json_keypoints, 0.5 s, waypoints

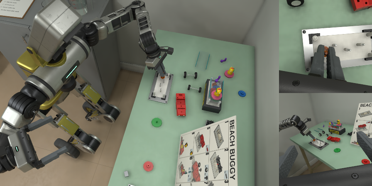R 307 -276 311, 48 87 -7, 87 -48 4, 110. L 436 268 56, 44 -3 -90, -6 -100 0, 7. Base. Camera 659 -368 961, -26 45 -85, 88 48 -1
{"right": {"points": [249.2, -380.6, 319.6, 250.5, -244.5, 308.5, 364.2, -307.3, 313.9]}, "left": {"points": [383.0, 271.3, 163.3, 435.2, 254.4, 55.8, 436.9, 281.1, 55.8]}, "base": [0.0, 0.0, 0.000]}

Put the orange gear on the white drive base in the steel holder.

{"left": {"points": [382.7, 271.1, 155.4, 435.1, 257.5, 47.9, 436.4, 277.5, 47.8]}, "base": [-0.3, 0.0, 0.000]}
